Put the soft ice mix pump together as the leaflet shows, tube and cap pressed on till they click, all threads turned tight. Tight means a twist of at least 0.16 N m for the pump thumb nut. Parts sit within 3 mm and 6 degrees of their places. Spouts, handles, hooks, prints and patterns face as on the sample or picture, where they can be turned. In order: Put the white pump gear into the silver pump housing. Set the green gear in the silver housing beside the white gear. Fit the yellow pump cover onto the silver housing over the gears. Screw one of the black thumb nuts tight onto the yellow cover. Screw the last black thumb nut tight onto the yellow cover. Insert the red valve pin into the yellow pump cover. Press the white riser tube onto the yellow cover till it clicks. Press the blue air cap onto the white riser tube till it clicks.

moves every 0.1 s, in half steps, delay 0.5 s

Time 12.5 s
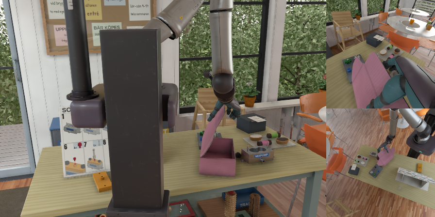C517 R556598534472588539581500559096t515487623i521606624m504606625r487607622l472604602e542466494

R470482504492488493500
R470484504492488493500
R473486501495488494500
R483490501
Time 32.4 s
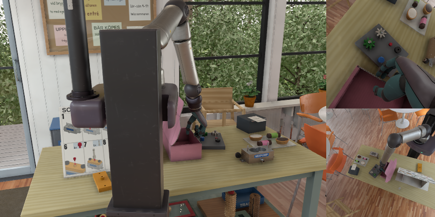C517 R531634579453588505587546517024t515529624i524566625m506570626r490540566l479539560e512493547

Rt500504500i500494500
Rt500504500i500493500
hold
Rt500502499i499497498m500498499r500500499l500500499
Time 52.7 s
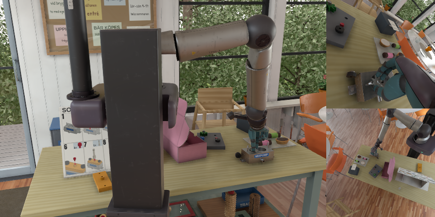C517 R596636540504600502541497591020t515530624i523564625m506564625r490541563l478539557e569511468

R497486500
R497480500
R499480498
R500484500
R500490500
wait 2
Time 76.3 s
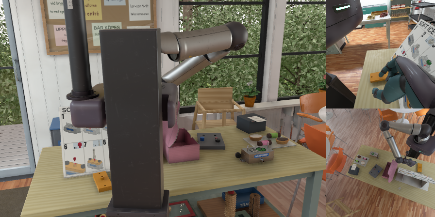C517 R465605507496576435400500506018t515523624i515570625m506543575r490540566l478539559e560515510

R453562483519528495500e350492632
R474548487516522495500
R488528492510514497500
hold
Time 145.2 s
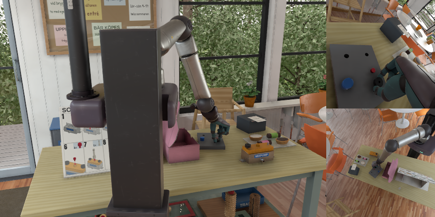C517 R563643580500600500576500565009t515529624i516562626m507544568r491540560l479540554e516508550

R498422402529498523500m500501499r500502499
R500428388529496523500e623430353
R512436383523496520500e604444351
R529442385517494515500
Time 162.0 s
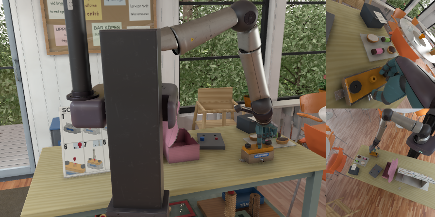C517 R604631539500600500556500583027t515519624i515579625m506544574r490540566l479540559e563499493

R538500519t500498500m500500501
R546498507m500500501r500500501
R547500498502492499500t500503499e511524478
R531500494502472499500t500501500e499516521
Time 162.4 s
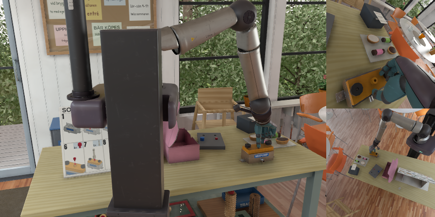C517 R603631541500600500557500582023t515521625i515575625m506544574r490540566l479540559e562499496

R512498496502452499500e492512547
R498498497500454500500e493510536
R495500497498472501500
hold
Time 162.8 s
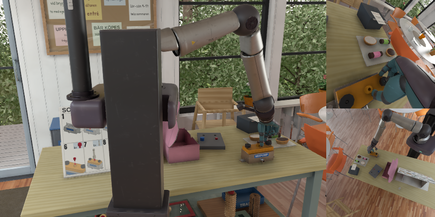C517 R609632545500600500556501583024t515520625i515573625m506543574r490540566l478539559e565503491

hold
hold
Rt500503500i500498500
Rt500505500i500495500
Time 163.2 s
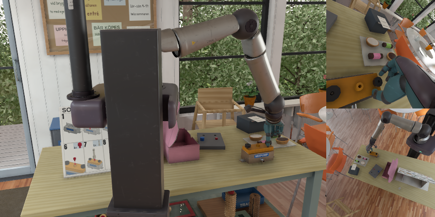C517 R613632545500600500538500593023t515521624i515573625m506543574r490540566l478539559e564506495

Rt500505500
Rt500505500i500495500
Rt500505500i500495500
Rt500504500i500495500
Rt500504500i500495500
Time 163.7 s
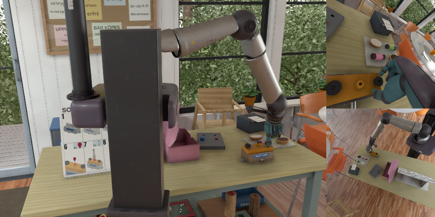C517 R613632544500600500533500594022t515521625i515573625m506543574r490540566l478539559e564506497

Rt500501499i500497499
Rt501517495i502482494m500500498r500500498l501501499
Rt503532487i505468486m500500497r500500497l501500497
Rt505539480i508461479m500500497
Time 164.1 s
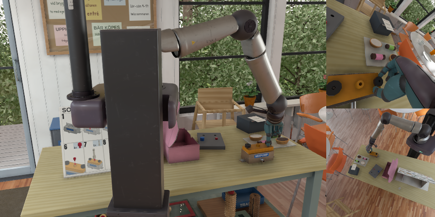C517 R613632544500600500533500594013t515527625i515567626m506543574r490540566l478539559e564506497

Rm500500497r500500497l501500497
Rt506538481i507462479m500500497r500500497l501501497
Rm500500497
Rm500500497r500500497l500500498
Rm500500497l500500498
Rm500500497r500501497l500500498
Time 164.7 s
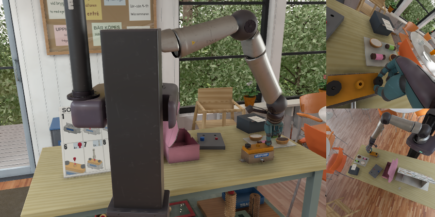C517 R613632545500600500533500594008t515531624i516564625m506543572r490540564l479539557e564506497

R499498498500516500500
R499498498502536499500m500500497l500501499
R499496498502546499500r499501498l500501499
R499496498500542500500
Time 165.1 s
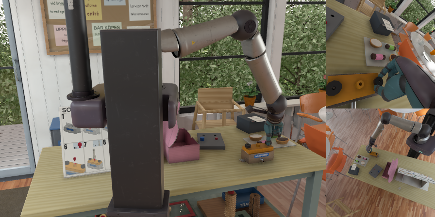C517 R613632545500600500533500594007t515531624i515564625m506544568r490540560l479540554e564506496

R496498498498536501500m500501499l500501499e504496479
R496498498498534501500
R496500498498542501500m500501499r500502499
R498498497500552500500
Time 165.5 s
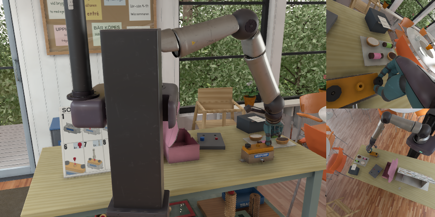C517 R613632545500600500545500590008t515531624i515563625m506544565r490541558l479540552e564505495

R498498497499560498500
R499498496499562498500
R501498494499564498500
R501498494499564498500t512538481
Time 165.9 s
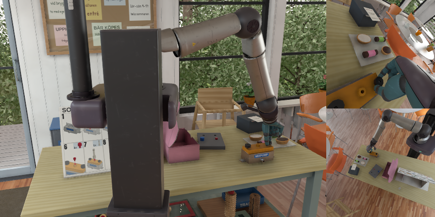C517 R613632545500600500561500579008t514531624i515564625m506544563r490542556l478541551e565504491

R501496494499564498500
R501496494499562498500t514538481i507462480
R499496493499552498500
R499496493499538498500t516539481
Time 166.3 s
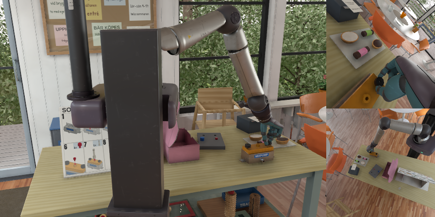C517 R612632545499600500586501552007t510532623i516564625m506545563r490543556l478541551e554501514

R499498493500528500500
R499498493500524500500
R499498493500524500500t517539480
R498496494499524498500
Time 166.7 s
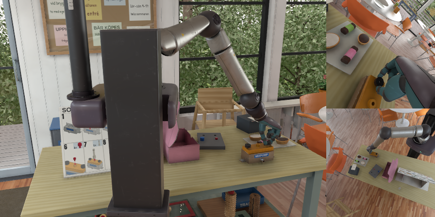C517 R613632545500600500598500518007t508532623i517563625m506545563r490543556l478541551e541505533

Rt518539480
hold
R499498498500504500500
R499498498t518539479i507463480
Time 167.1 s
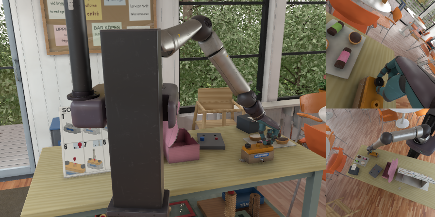C517 R613632545500600501600500502007t508532623i517563625m506545563r490543556l478541551e534509540

hold
Rt516533485i505469486
Rt506513496i501488496
Rt500499500i501501500
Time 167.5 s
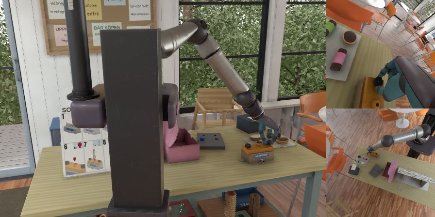C517 R613632544500600500600500493007t510532623i517563625m506545563r490543556l478541551e530511543

Rt500497500i501503500
Rt501496500i501504500
Rt504489500i499510500m500499505r500499502l501498502
Rt505490500m500498507r500498506l500498505
Rt504494501i498504500m500499509r500498504l500499504
Rt503499501r500499506l500499503
Rm500501504r500499505
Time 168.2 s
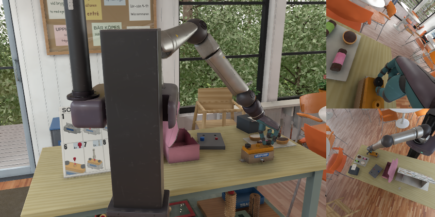C517 R613632545500600500600500493011t509529624i517566625m507545563r490543556l478541551e530512544

Rt501501500m500500502r500499505l501500502
Rm500500502r500500502l501500502
Rr500500501
Rl500500502
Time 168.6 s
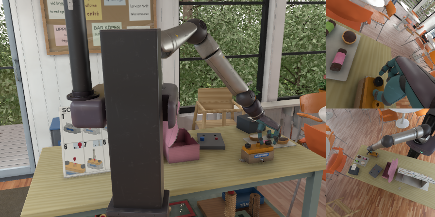C517 R613632545500600500600500493024t513520624i516574625m507543568r490542559l478539554e529512544

R499496498
R499488498l500500502
R498476497
R498472497
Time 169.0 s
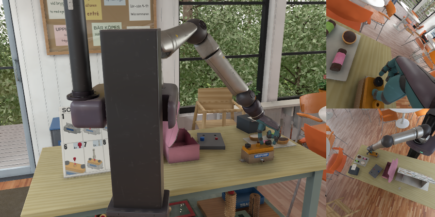C517 R613632545500600500600500492023t515520624i515573625m507543574r490540566l479539558e529512544

R498472497
hold
R499490498
R499496498
hold
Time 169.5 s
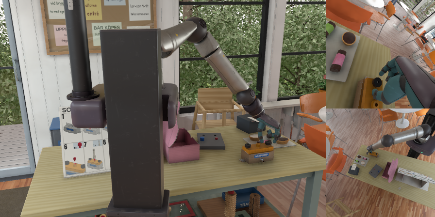C517 R613630544500600500600500492023t515521624i515573625m507543574r490540566l479539560e529510544

hold
Ri500501500
Rt500493501i500508501
Rt500482501i500520501
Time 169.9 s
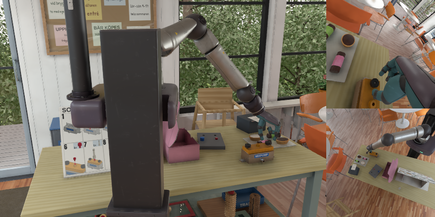C517 R613627544500600500600500492023t515521624i515573625m507543574r490540566l479539560e529507543

Rt500473500i500528499
Rt500474498i500523498
Ri500514497
hold
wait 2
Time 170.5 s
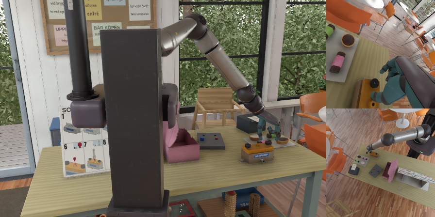C517 R613627544500600500600500492040t515510626i515587627m507543574r490540566l479539560e529507543

R494478502506496501500t500510501i500489502
R486456508510490500500t500511501i500488502
R472436525517480499500t500513500i500488501
R456430541523474500500t500510496i500489493
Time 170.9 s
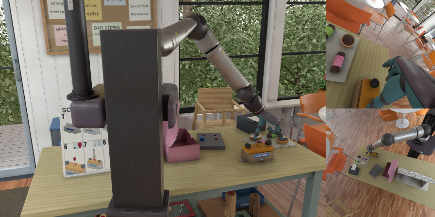C517 R613627544500600500600500492071t515489623i515605624m507543574r490540566l479539560e529507543

R439438559524468501500t500511490i500489489
R427450569522464503500t501513484i501488483
R417470576518460503500t501509486i502490488
R413488580515458503500t501511491i501490493
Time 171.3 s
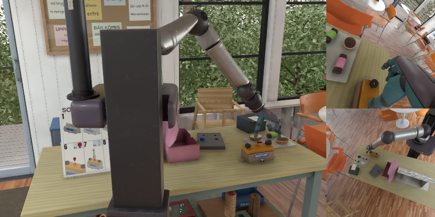C517 R612624545500600502600500495059t515496624i515597626m507543574r490540566l479539560e530503541

R409510578510458503500t501511496i501490498e504494492
R406528575504458502500t501510499i500495500e497512512
R406544572497458500500t500502500i500495500e485528532
R408556568493458498500t500499500i500497500e475542548
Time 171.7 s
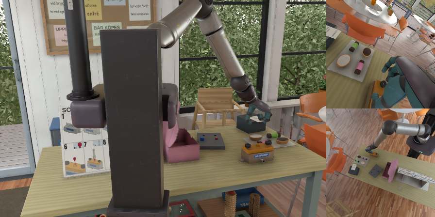C517 R601613556497599517599500515033t516513612i515579612m507543574r490540566l479539560e532487532

R415566563489460493500t500498500e457552562
R419572559486462488500t500502500i500499500
R431578555482466487500t500500499i500499499
R443580548482470484500t500504498i501496498m500500498r500500499l500500499
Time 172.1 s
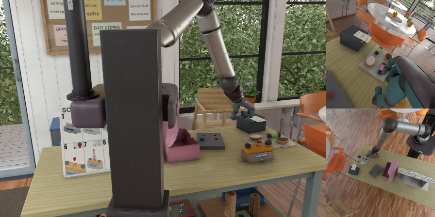C517 R585615570491598520592500540017t517525606i517570608m507543574r490540566l479539560e533484529

R462572533484478487500t500501499i500499499m499500500r500500501l501500500
R478556520488484489500t500504499i500497499m500500499r500500499l500500499
R491532507t500501501i499502501m500500501r500500501l500500501
R497514502
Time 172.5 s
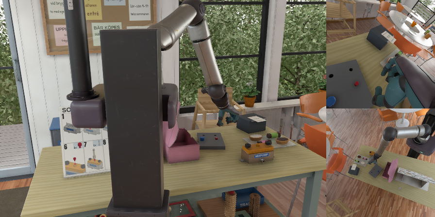C517 R570627581492599510579500561016t517524607i517567608m507543574r490540566l479539560e527493539

hold
hold
hold
hold
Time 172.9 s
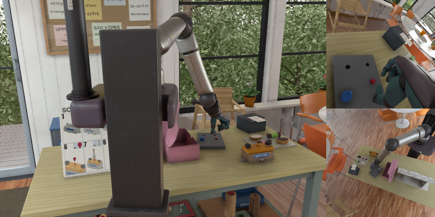C517 R564638587498600501571500570013t517526605i518565606m506543573r490540566l479539559e516505550

hold
R500500497
hold
hold
R500498497
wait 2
R500510500
R500522503
R498530504
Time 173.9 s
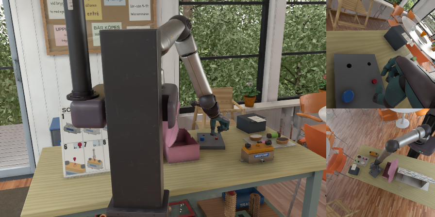C517 R564640587500600500570500571013t517527606i517567607m506543574r490540566l478539560e514508551

R498528504
R498524501
R499520498
R500514497
hold
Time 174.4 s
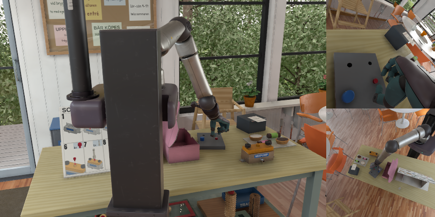C517 R564643587500600500570500571013t517527606i517567607m506543574r490540566l478539560e515509551

hold
R499498498
hold
hold
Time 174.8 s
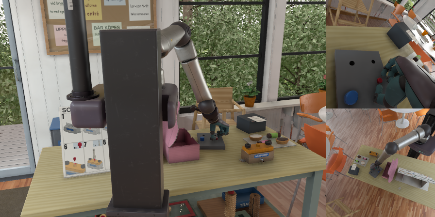C517 R564646588500600500570500571013t517527606i517567607m506543574r490540566l478539560e515514552

hold
Rt501505500i501495500
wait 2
Ri500495500
Rt500501500i500495500
Rt500498500
Ri500499500
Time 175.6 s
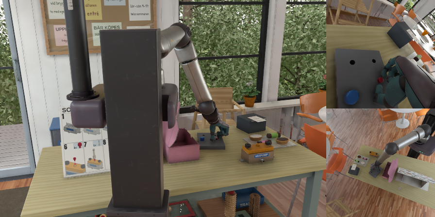C517 R564647588500600500570500571012t517528606i517566608m506543574r490540566l478539560e514515552

Rt500501499i500498499r500500499l500500499
Rt501504498i501496498m500500497r500500497l501500497
Rt500506498i501495497
Rm500500497r500500497
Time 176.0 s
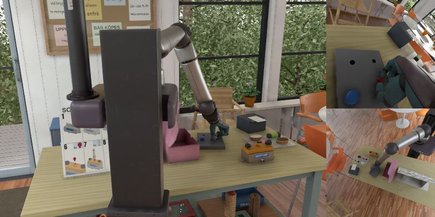C517 R564647588500600500570500571004t518532606i518559608m506543574r490540566l478539560e514515552

Rt500505498i501494497m500500497r500500497l501500497
Rm500500497r500500497
Ri501493497m500500497r500500497
Rt500504499m500500497r500500497l500500498
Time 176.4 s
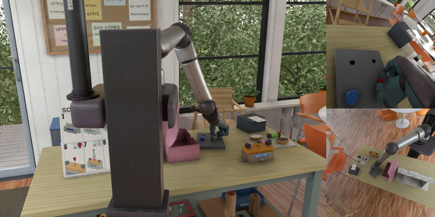C517 R564647588500600500570500571003t518532606i518558607m506543573r490540565l478539559e515515552

Rm500500497l500500498
Rm500500497r500501497l500501498
hold
R500488497m500501498l500501499
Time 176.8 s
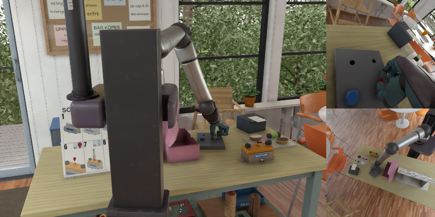C517 R564647588500600500570500571002t518534605i518558608m507544569r490540561l479539555e515515552

R500466497501500502500
R507438489508502507500m500501498r499501499l500501499
R518414475517506515500
R535406454522508521500
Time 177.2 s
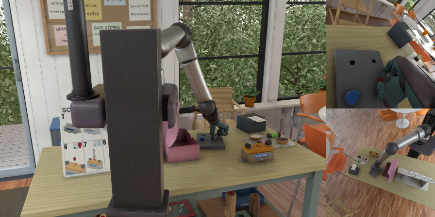C517 R564647588500600500570500571001t518534606i518558608m507544566r490540559l479539553e515515552

R553412435526510523500r500501499l500501499
R566428419522510521500
R573444409518510516500
R575462402510510510500e589472381
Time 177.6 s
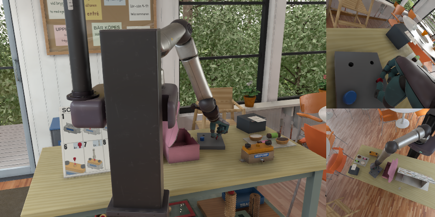C517 R564643587498600501570500571002t518534606i518558608m507545563r490541557l479540552e516510550

R576478399504510505500e564484403
R574490400495506497500e542490428
R574496400487504490500e527492450
R574500403480498485500e513494474
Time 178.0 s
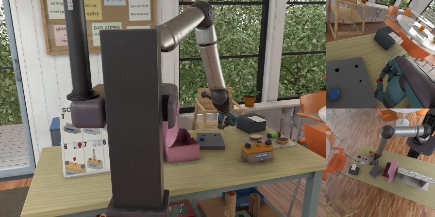C517 R572628578487598515574500567002t518534606i518558608m507545562r490542556l478542551e537495532

R569504407475496482500e500498497
R557510421475494482500
R539518443479494486500
R524528466485496491500
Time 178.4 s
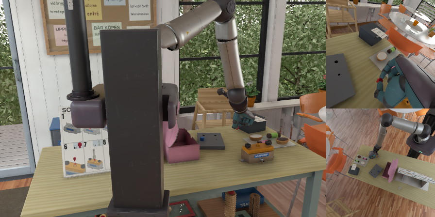C517 R583623564484597519578500563002t518534606i518558608m507545562r490542556l478542551e550491514

R510534484
R502530493498500497500
R499516498
hold
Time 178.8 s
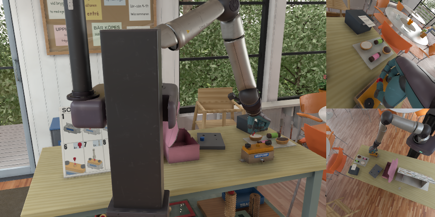C517 R598624545494600506577501564002t518534606i518558608m507545562r490542556l478542551e552491511

hold
hold
hold
hold
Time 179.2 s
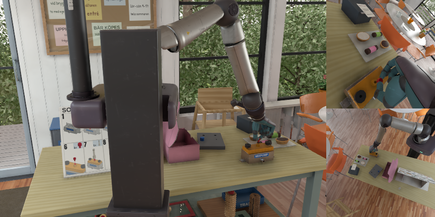C517 R602630541498600499576502565002t518534606i518558608m507545562r490542556l478542551e552495514

R496498498
hold
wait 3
R499498498
R500500500
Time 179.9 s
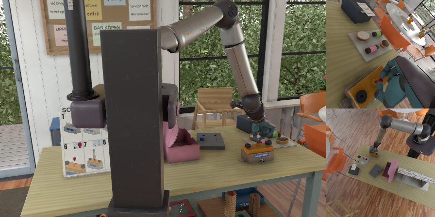C517 R602630541498600500576502565002t518534606i518558608m507545562r490542556l478542551e552496515

R500504500
R499508498
R498510497
R498510497
R497510500
R497510500
R499510498
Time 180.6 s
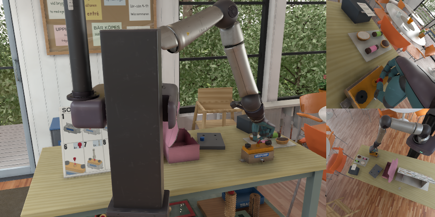C517 R602631541498600500576502565002t518534606i518558608m507545562r490542556l478542551e552497515

R499510498
hold
R499498498
R498496497
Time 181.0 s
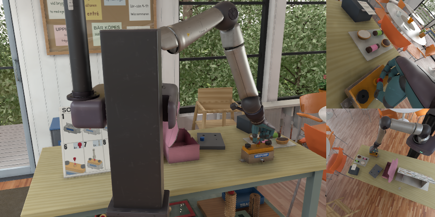C517 R602633541498600500576502565002t518534606i518558608m507545562r490542556l478542551e553499516

hold
hold
hold
hold
